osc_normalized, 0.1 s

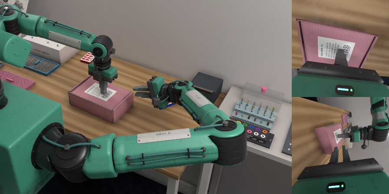R 551 -181 146, 5 94 -34, 2 34 94, 14. L 559 -19 82, 0 0 -100, -5 -100 0, 0. Base. Camera -449 -711 993, 71 35 -61, 47 -88 4

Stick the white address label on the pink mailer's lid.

[-0.004, -0.069, 0.038, 0.000, 0.000, 0.000, 0.75, 0.001, -0.002, 0.041, 0.000, 0.000, 0.000, 0.99, 0.000, 0.000, 0.000]
